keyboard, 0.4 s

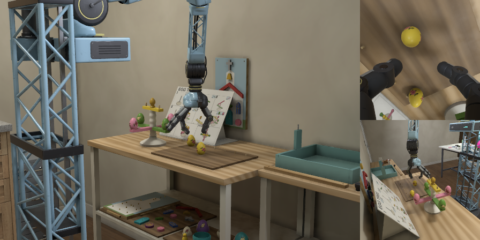R 69 406 2181, 0 100 0, -99 0 -14, 54, tips 0 -40 176, 30 124 157, 0 38 178, -30 124 157. Camera 527, 0 16 99, 100 1 0

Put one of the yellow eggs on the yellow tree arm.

> d19 f22 s19 e2
